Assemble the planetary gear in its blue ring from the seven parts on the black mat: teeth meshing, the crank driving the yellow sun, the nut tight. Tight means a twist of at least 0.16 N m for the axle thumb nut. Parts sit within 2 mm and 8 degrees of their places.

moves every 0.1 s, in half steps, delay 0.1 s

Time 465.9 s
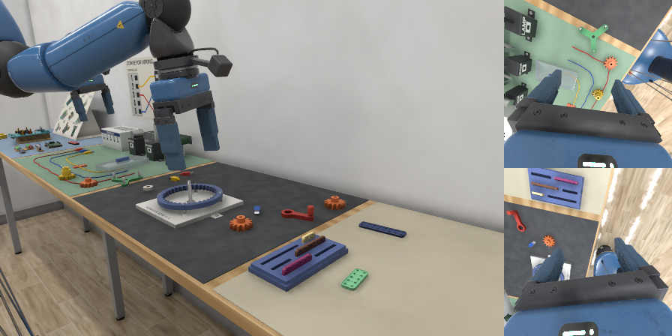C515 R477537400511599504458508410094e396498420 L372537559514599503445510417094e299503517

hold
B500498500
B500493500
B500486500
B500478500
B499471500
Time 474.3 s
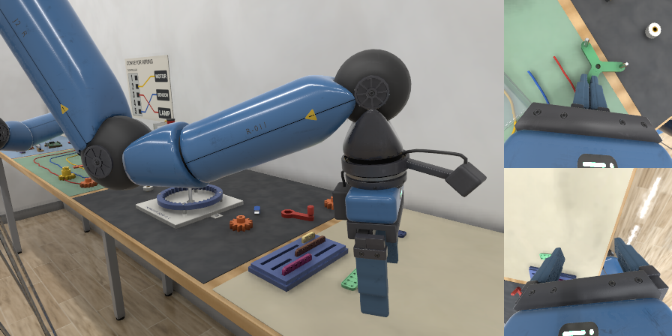C515 R538565348511599504457508410094e457527369 L383585554556583502504500400007e337534474

L499486498
L499468498
L502442499
L508426493
L531432469500500500500
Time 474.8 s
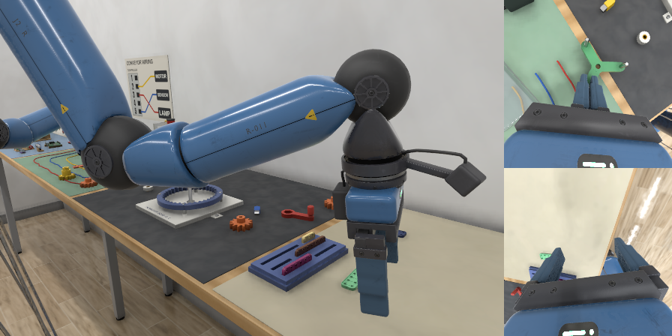C515 R538565348511599504457508410094e457527369 L383576554556583502504500400007e337534474

L555450446
L568468431500498500500
L573482427
L575490424
L575490424
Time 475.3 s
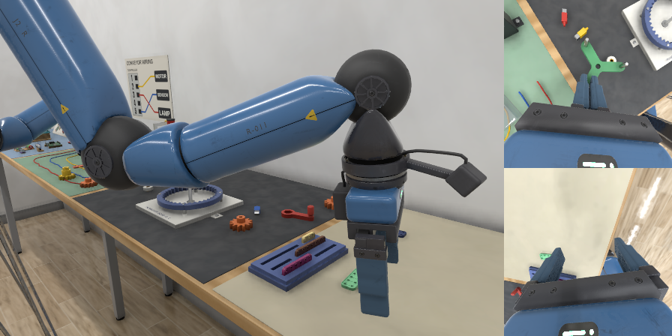C515 R538565348511599504457508410094e457527369 L400566538555584503505500400007e338536465

L575490426
L575490426
L575490424
L575488424
L575488426
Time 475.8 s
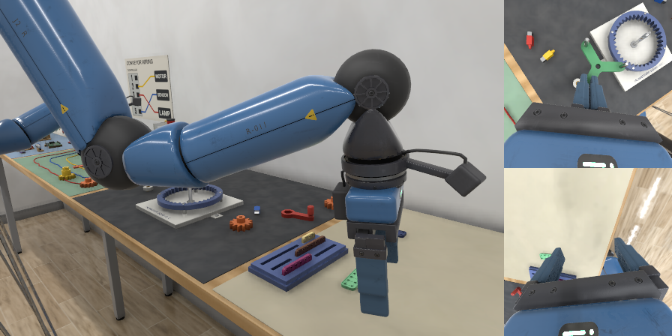C515 R538565348511599504457508410094e457527369 L421563517555584503505500400007e339537457

L573490427499500498500
L575490426
L573492427499498498500
L567498433
L556504444499498498500
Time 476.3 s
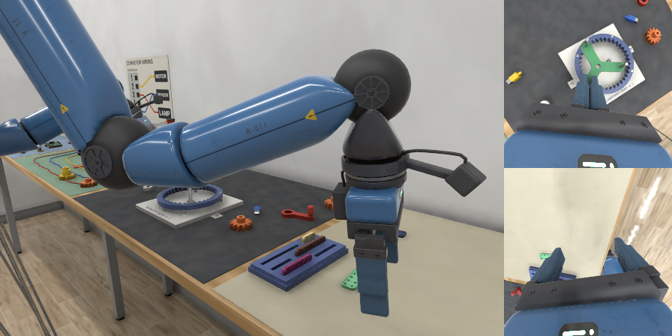C515 R538565348511599504457508410094e457527369 L442561497555583504506500400007e343536456

L533516467
L511524490
L500518500
hold
hold
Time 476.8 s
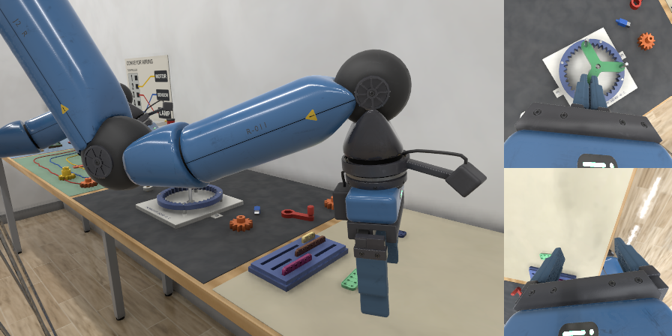C515 R538565348511599504457508410094e457527369 L448565491556583504507500400007e345536455

hold
hold
L498502501
L498508501
L498510501
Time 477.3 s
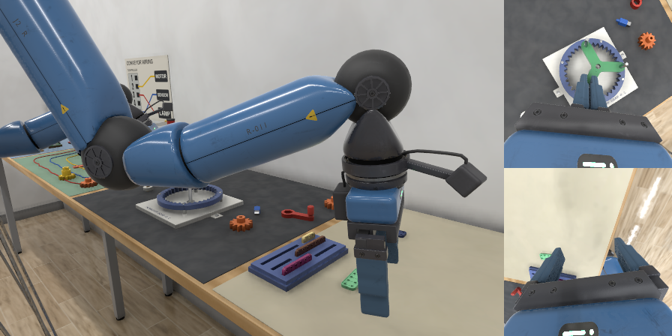C515 R538565348511599504457508410094e457527369 L448566491556583504507500400007e345536455

L498510501
L498510501
L500510500
L500508500
L500506500
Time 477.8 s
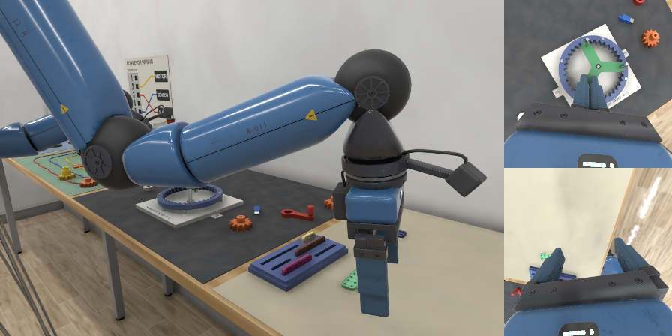C515 R538565348511599504457508410094e457527369 L448569491556583504507500400007e344536455

L500504500
hold
hold
hold
L500512500
L500526500
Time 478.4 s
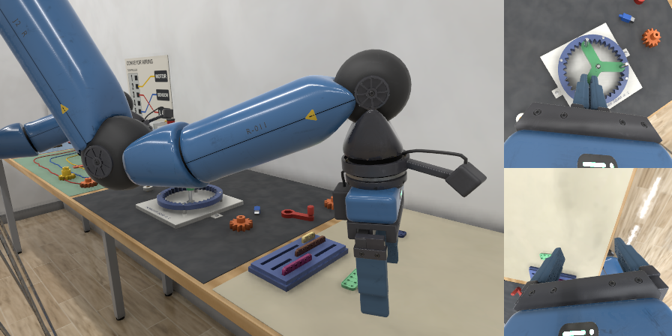C515 R538565348511599504457508410094e457527369 L448570491556583504507500400007e344536455

L497534499
L497536499
L500534500
L500530500
L500522500
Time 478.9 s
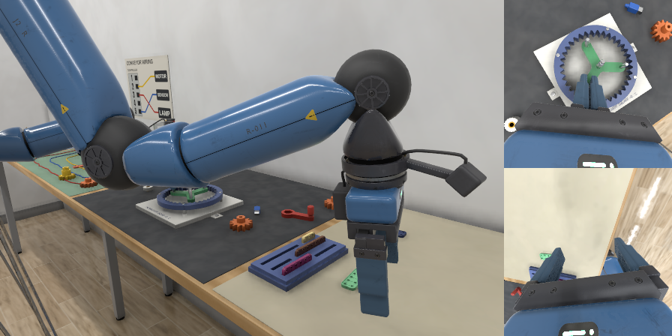C515 R538565348511599504457508410094e457527369 L448579491556583504507500400007e343536454

L497512499
L497504499
hold
L500500500
hold
L500500500499500503510
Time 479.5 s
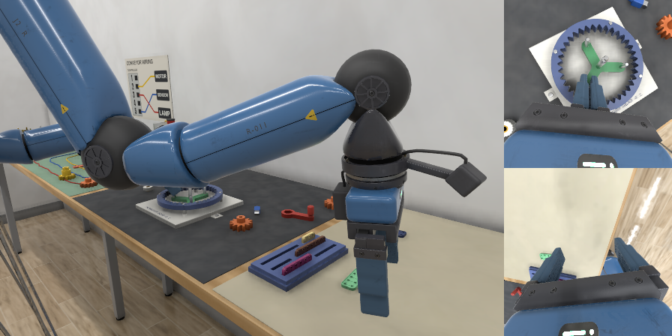C515 R538565348511599504457508410094e457527369 L447582491556583504507500400007e343537454

L500500500498500501508
L500500500500500500500
hold
hold
hold
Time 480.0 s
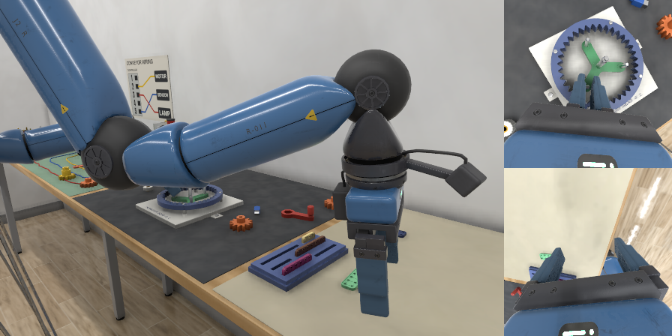C515 R538565348511599504457508410094e457527369 L448582491555583504507500400015e343536454

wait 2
L500486500500500500529
L498468501
L497444503
L491428510
L468438535500494500500
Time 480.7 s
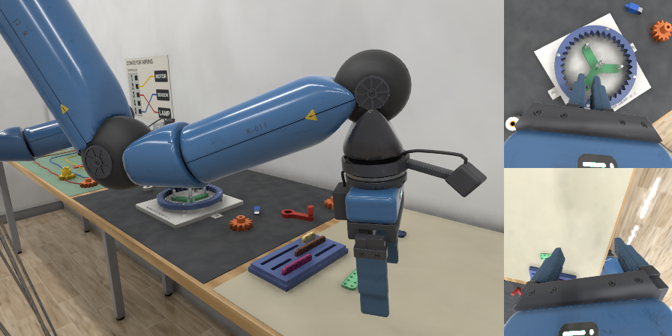C515 R538565348511599504457508410094e457527369 L447575492555583504507500400022e343536454

L445462560500488500500
L431484574500484500500
L424498578500484500500
L419506576500484500500
L418506572500482500500
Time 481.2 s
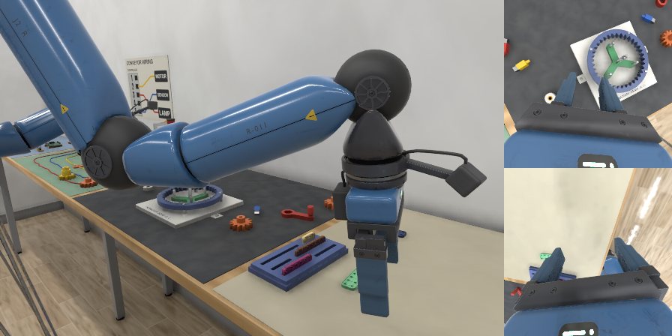C515 R538565348511599504457508410094e457527369 L432566507555583509517499402044e339537454

L413506565500482500500
L410504562503482501500
L405504556503482501500
L404506552501480502500
L399506545500480500500
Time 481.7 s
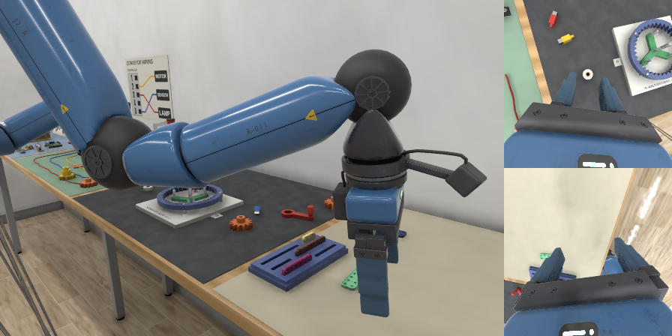C515 R538565348511599504457508410094e457527369 L408567525553583519533500406044e333537450

L398506541500480500500
L395506534501480502500
L396504529501480502500
L393506522501478502500
L394506519500476500500
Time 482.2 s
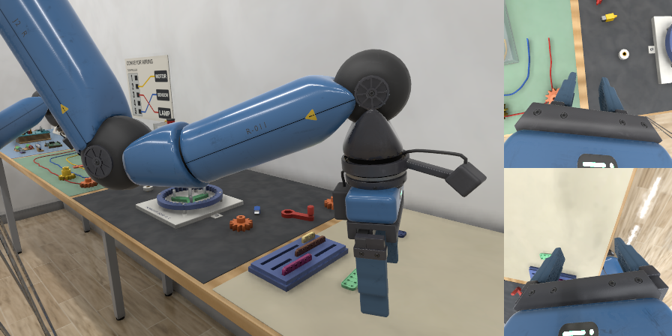C515 R538565348511599504457508410094e457527369 L380568535549583528550499413044e331537443

L407514519500478500500
L428520520501484502500
L464526517501490502500
L497526514
L506518506
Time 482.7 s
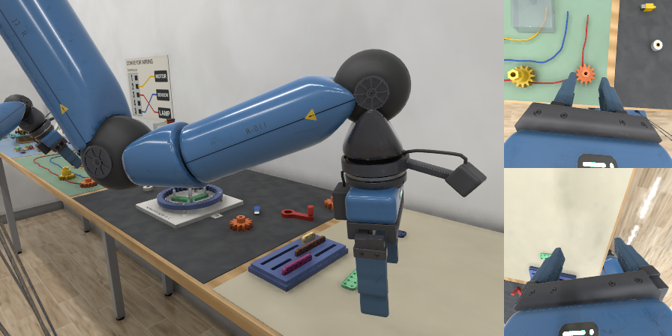C515 R538565348511599504457508410094e457527369 L358572539544582536564499423044e333537440

hold
hold
hold
L504508505
L509516507
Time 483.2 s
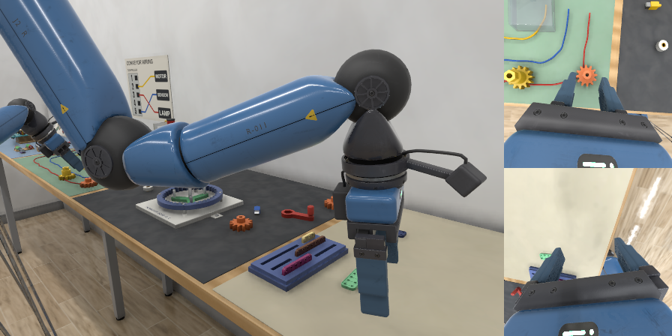C515 R538565348511599504457508410094e457527369 L359574540543583536564500423044e332537440

L513526512
L516532514
L516530514
L512524510501500502484
L512518509
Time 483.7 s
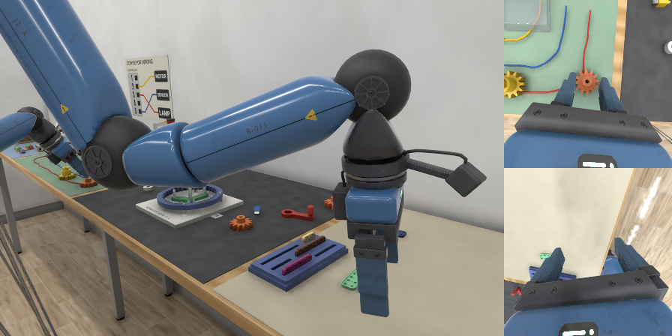C515 R538565348511599504457508410094e457527369 L363581543543583536564500423044e332537443

L509516507
hold
hold
hold
L500500500
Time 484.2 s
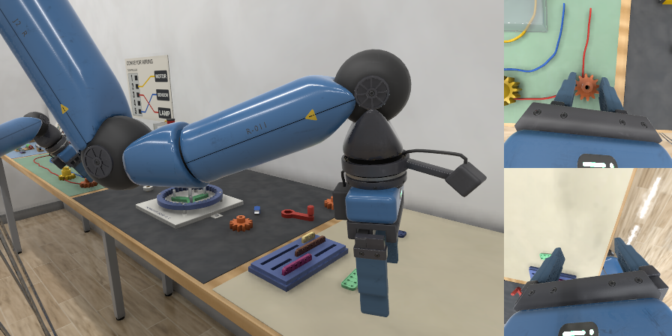C515 R538565348511599504457508410094e457527369 L365585545543583536564500423044e332537444

hold
L500500500500500500460
hold
hold
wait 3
L500484500
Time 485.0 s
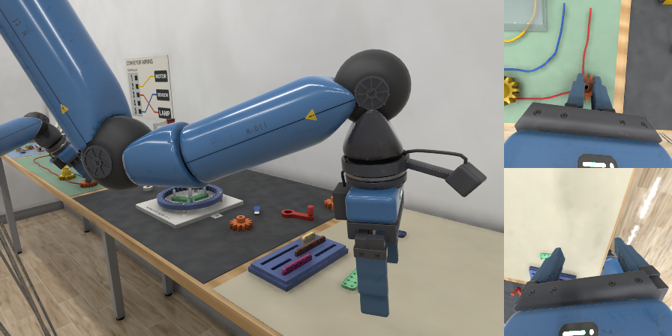C515 R538565348511599504457508410094e457527369 L365585545543583536564500423018e332537444

L500466500
L504442499
L512426493500502500500
L544434480499510498500
L575452466499520498500
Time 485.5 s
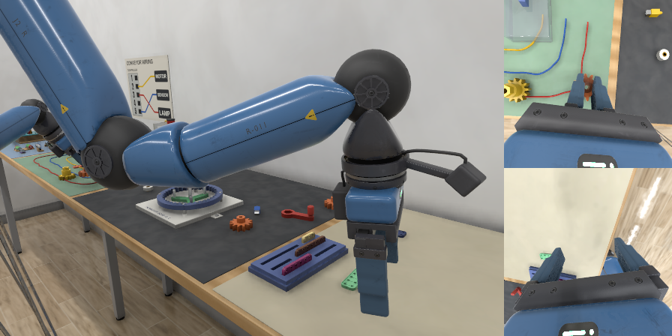C515 R538565348511599504457508410094e457527369 L366573544543583536564501423018e332537445

L594472460500524500500
L601486455500524500500
L603490454499524498500
L601490455499524498500
L600490453499524498500
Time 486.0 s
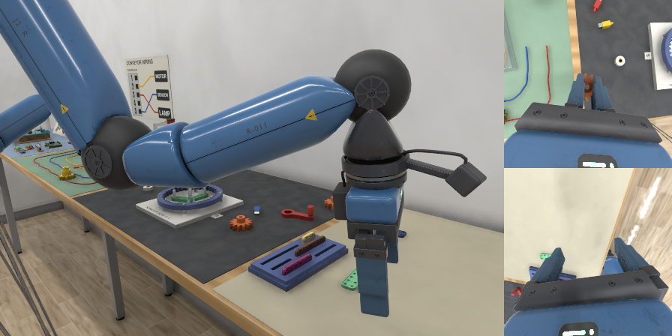C515 R538565348511599504457508410094e457527369 L391566533549583527547501412018e332537447

L601492451499524498500
L601492451499522498500
L599492451499520498500
L599490451499520498500
L599490451500518500500
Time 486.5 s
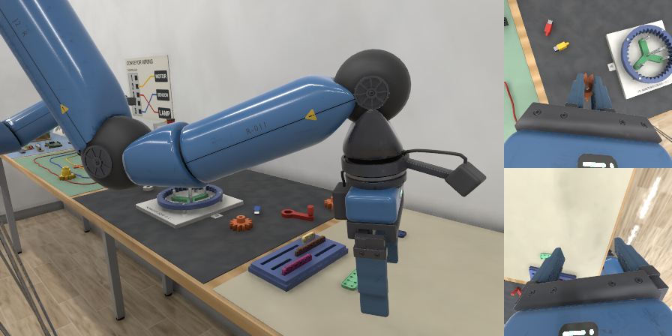C515 R538565348511599504457508410094e457527369 L418563521554583516528500404018e336537453

L599492451500518500500
L601492449499516498500
L599494449499514498500
L598496448500514500500
L596498448500512500500
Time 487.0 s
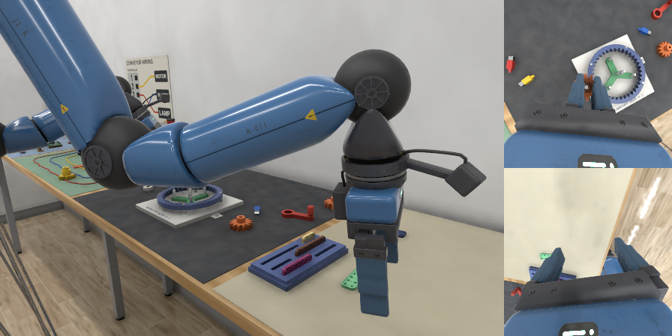C515 R538565348511599504457508410094e457527369 L446561507556583507513500401018e349535460

L593504451499512498500
L573526461499510498500
L548546474
L524548489502502499500
L506536498
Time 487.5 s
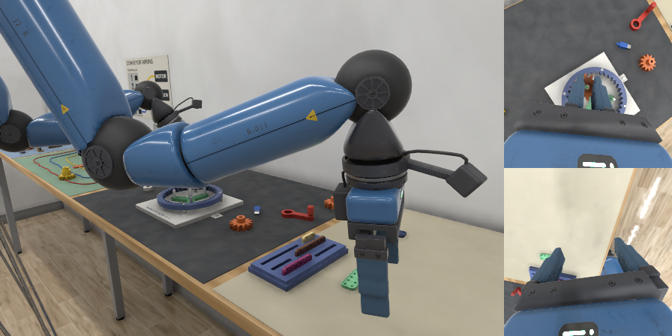C515 R538566348511599504457508410094e457527369 L467566496556583502503500400018e362531462

L498520501
hold
hold
hold
L498502501
L499506503498502501500
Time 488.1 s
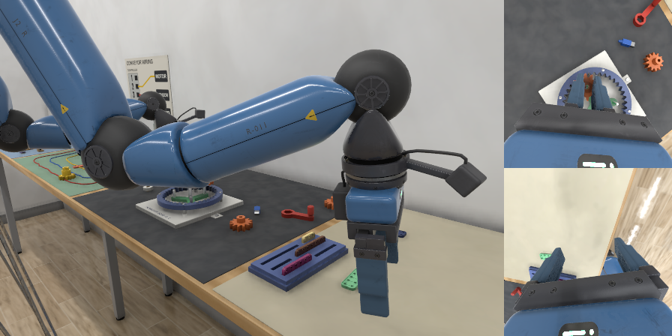C515 R538565348511599504457508410094e457527369 L468571495556583503503501400018e362531462

L499510503
L501508502
L500508500
L500510500
L499512498
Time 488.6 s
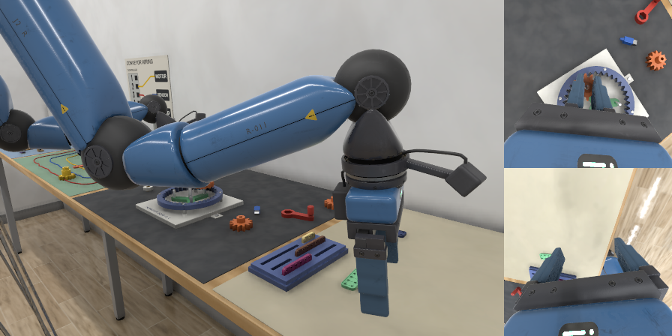C515 R538565348511599504457508410094e457527369 L468574496556583501502500400018e362531462

L500510500
L498508501500502500500
L498510501
L500512500500502500500
L500510500
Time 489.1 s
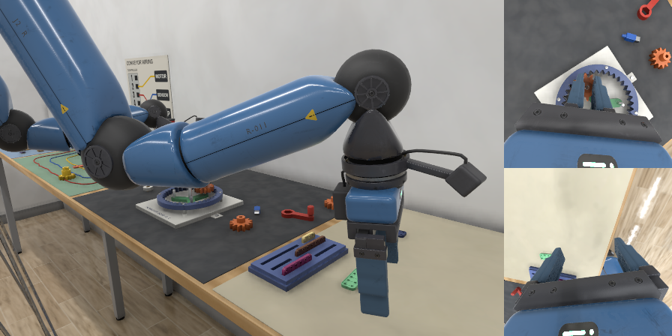C515 R538565348511599504457508410094e457527369 L468577496556583501501500400018e362531462

L500508500500502500500
L498508501
L500506500
hold
hold
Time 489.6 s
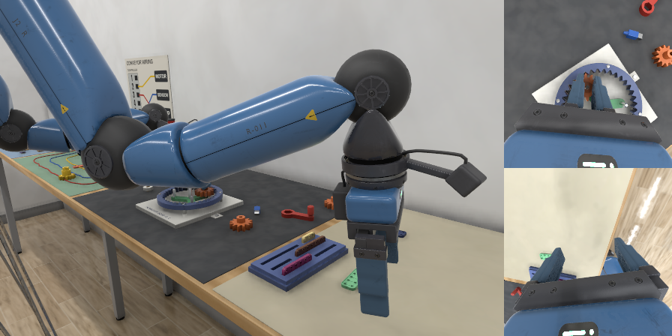C515 R538565348511599504457508410094e457527369 L468579496556583500500500400018e362531463

L499500498500500500512
hold
hold
hold
hold
hold
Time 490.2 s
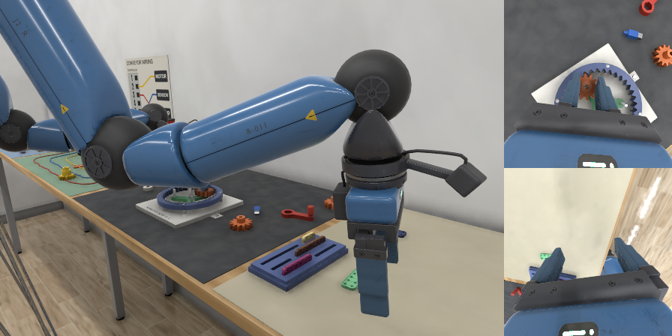C515 R538565348511599504457508410094e457527369 L468580496556583500500500400030e362531463

R498500513499498498460 L498484501
R496500531497494497460 L498466501
R493502556496488495460 L491444505
R492502577495484493460 L481430513500498500500
R489502593495480491468 L450444531500492500500
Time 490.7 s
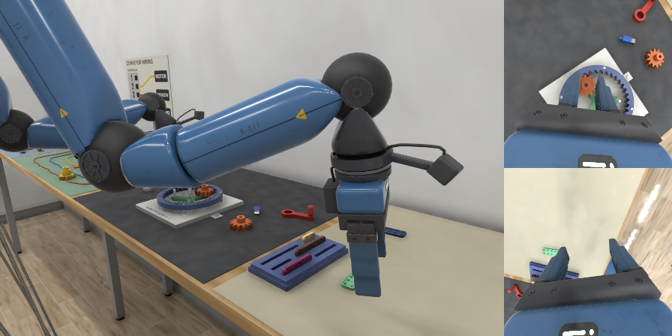C515 R537566357514599502463507407068e454528372 L467570496556583500500500400030e362531463

R485502601494478489500 L420472548498486501500
R480502603494478489500 L407488555498482501500
R473502603496478489500 L403494556500482500500
R470504600495478487500 L403496556500480500500
R466504600497478486500 L403496556500478500500
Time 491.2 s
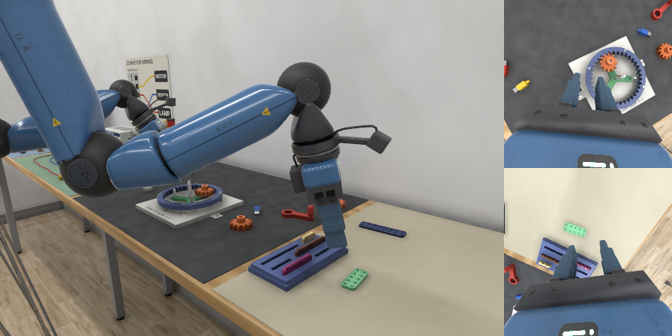C515 R531567385524597500484504401044e443533382 L444564509555583508514500401030e350535461

R461504597498476488500 L404498558501478502500
R456504597498476488500 L402498559501478502500
R449504593500476487500 L402496559501476502500
R443502589500476487500 L402496559501474502500
R440502588500474487500 L401498557500474500500
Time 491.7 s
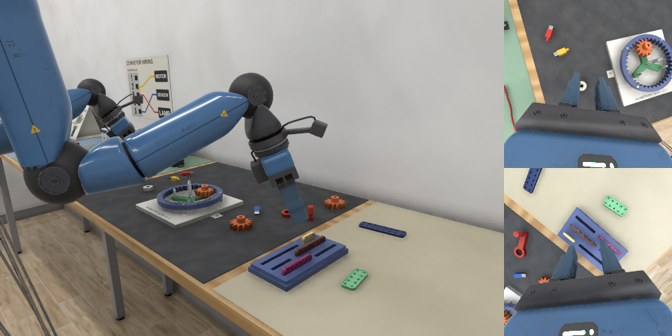C515 R519568412535594504507502400044e427536385 L417562525552583519535500406030e338537455

R437504584502474487500 L401498557500474500500
R429504581503474486500 L402496559501472502500
R425504576502472487500 L402496559501470502500
R423504575502472489500 L400498558501470502500
R423504570505472490500 L400498558501472502500
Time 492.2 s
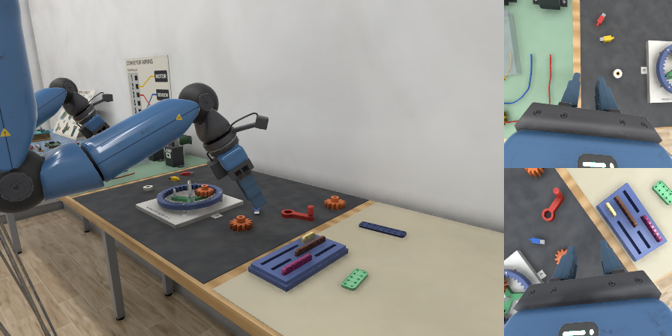C515 R500568434545588515532500405044e413537379 L390561540546583532558499418030e334537452

R434510564505474492500 L400496559501472502500
R451520554504480492500 L400496559499472503500
R481526535 L401496557499472503500
R504526516502496499500 L401496557501472502500
R508516505 L400496559500472500500
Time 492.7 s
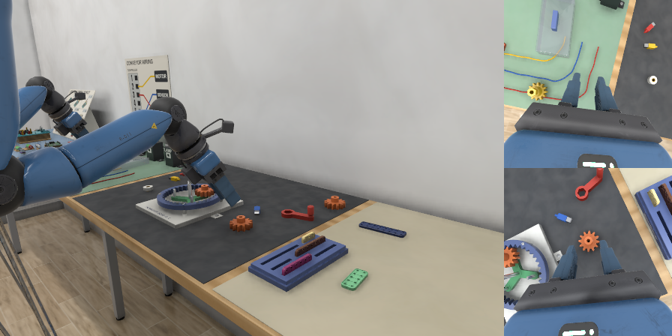C515 R487573448547585525547499412044e409536372 L363560555536584542577499436030e333537455

R504504501 L401498557500474500500
L406496553501476502500
L417496547501480502500
L438498535501484502500
L461498521501490502500
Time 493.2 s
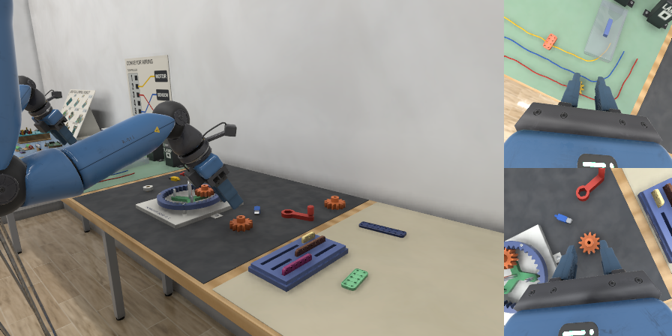C515 R488574448547584526548500412044e409536373 L339559569526584548589499454030e331536465

L481498511
L495498504500498500500
R500500500 L500500500
hold
hold
R505508502
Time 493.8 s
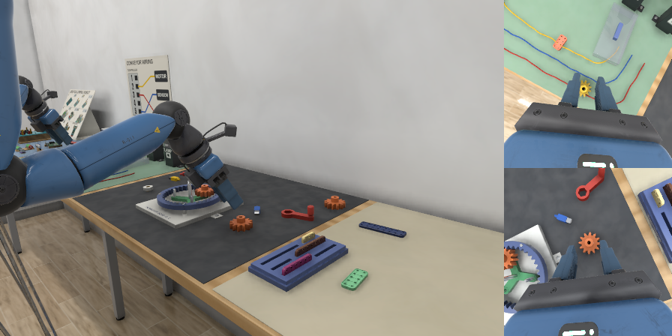C515 R488574448547584526548500412044e409536373 L335559571524584549590500457030e330535467

R510518505
R515528507
R520534508
R518530508
R515524507498500501484
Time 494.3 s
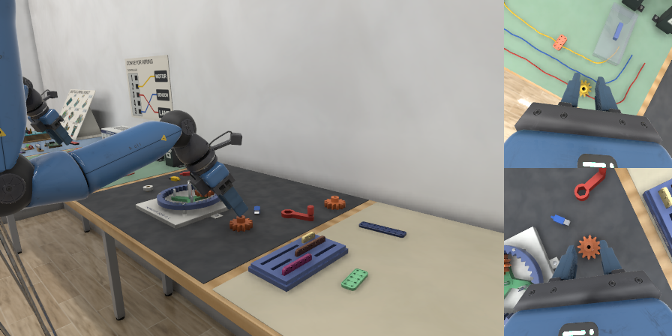C515 R491580450547585526548500412044e411537375 L335559571524584549590500457030e330535467

R511520507
R508516505
R505510502
hold
hold
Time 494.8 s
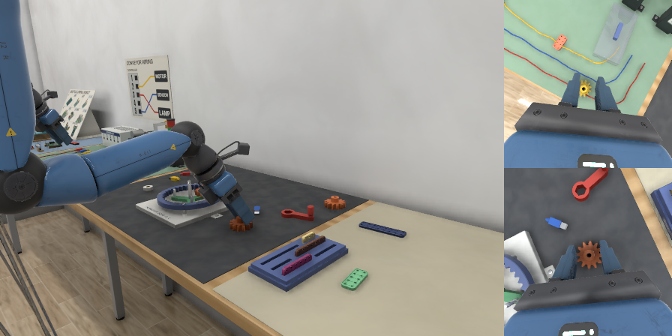C515 R494585451547585525548499412044e413537378 L335559571524584549590500457030e330535467

hold
hold
hold
R500500500500500500472
hold
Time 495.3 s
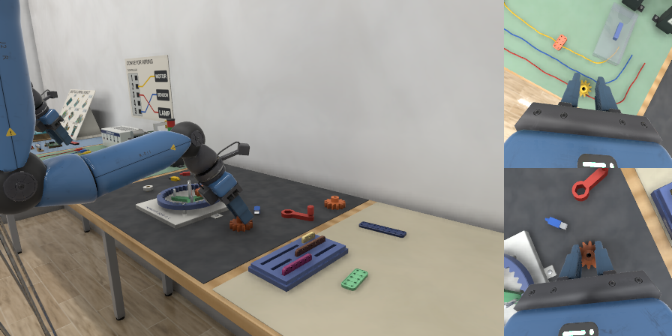C515 R494585451547585525548499412028e413537377 L335559571524584549590500457030e330535467

hold
hold
hold
R500486500
R500468500
R499444503
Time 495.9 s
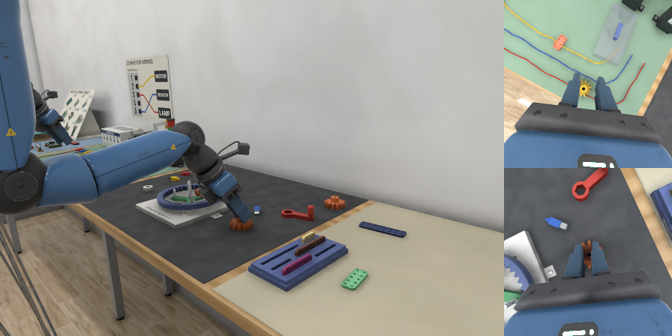C515 R494584451547585525548499412018e413537377 L335559571524584549590500457030e330535467

R492426507
R470426528500492500500
R446440549501482502500
R429458564501478502500
R423472570502476499500
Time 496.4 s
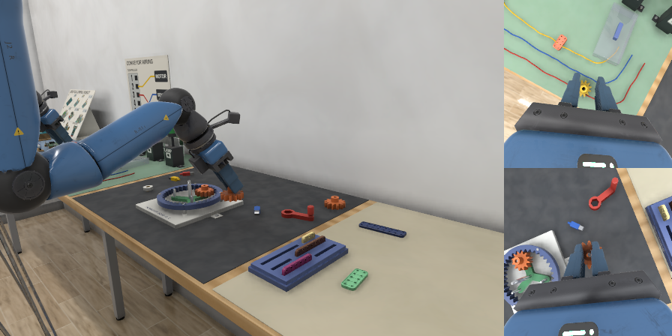C515 R487567457545585528553500415018e414537379 L335559571524584549590500457030e330535467

R420482573502476499500
R418486574501476502500
R416490575501476502500
R418494574500478500500
R418498574500478500500
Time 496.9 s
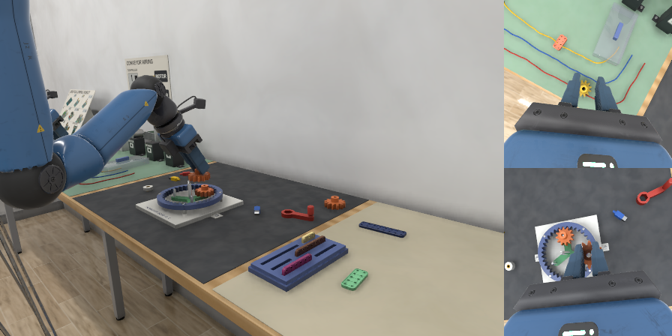C515 R465562476538585538571500429018e417537383 L335559571524584549590500457030e330535467

R420504572501478502500
R437528555501482502500
R460550536500490500500
R481550518
R495536504501498502500
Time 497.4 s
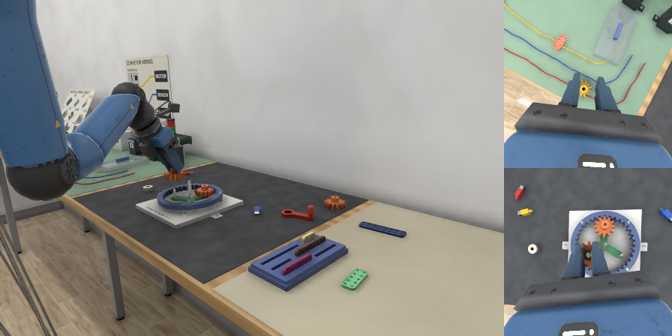C515 R447567492532585542581499441018e418537390 L335559571524584549590500457030e330535467

R501520497
hold
hold
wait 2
R500500500
R500502500499502498500
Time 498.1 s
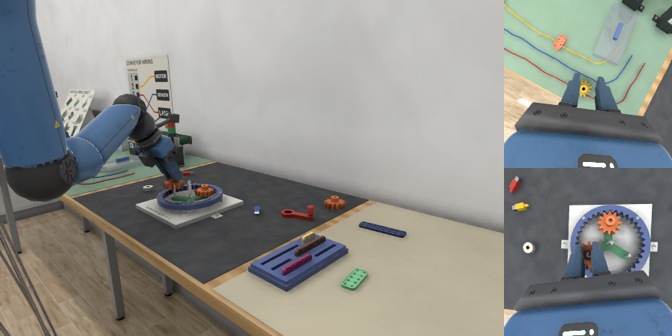C515 R447572493531585543581500442018e418537390 L335559571524584549590500457030e330535467

R498502501499504498500
R498502501500504500500
R500502500500504500500
R502502499500504500500
R500500500500504500500
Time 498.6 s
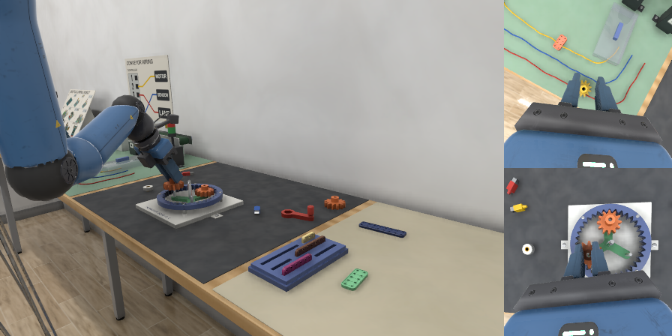C515 R447573493532585542580499440018e418537390 L335559571524584549590500457030e330535467

R500502500
R500506500
R499510498
R499510498
R499510498
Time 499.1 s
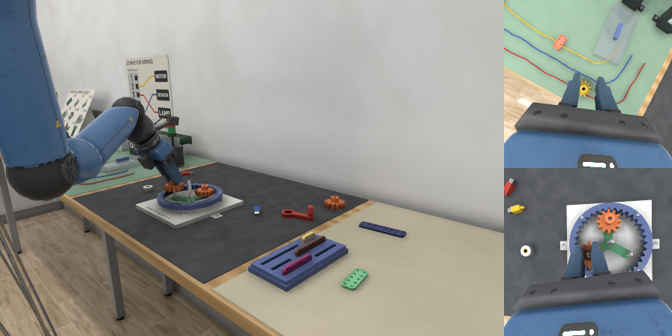C515 R447574493533585541579499438018e418537390 L335559571524584549590500457030e330535467

R500510500
R498510501
R498508501
R500508500
R500510500
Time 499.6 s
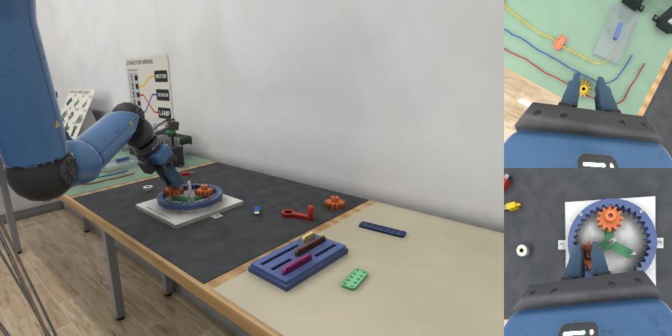C515 R446577493533585541579499438018e418537390 L335559571524584549590500457030e330535467

R500510500
R500508500500498500500
R500504500
R500502500
hold
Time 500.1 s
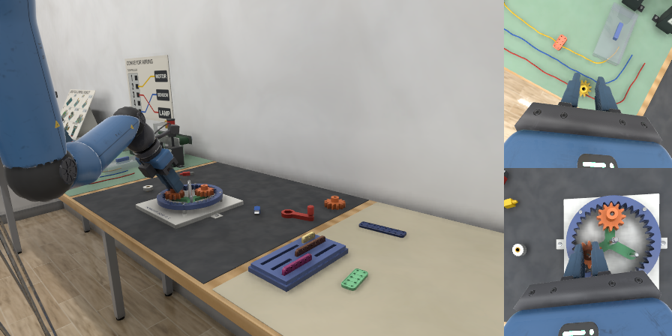C515 R446580493533585541579499439018e418537390 L335559571524584549590500457030e330535467

hold
R500500500500500500512
hold
hold
hold
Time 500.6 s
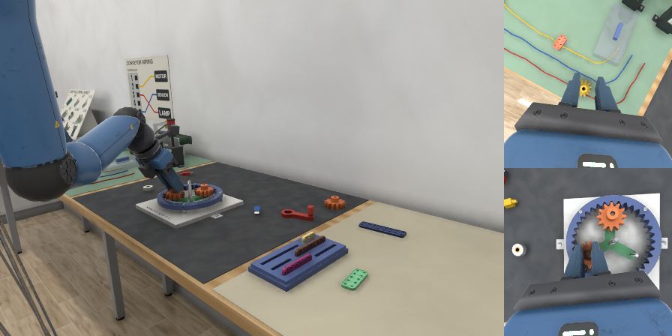C515 R446580493533585541579499439018e418537390 L335559571524584549590500457030e330535467

hold
hold
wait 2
R499486498500500500514
R501470497
R504448499
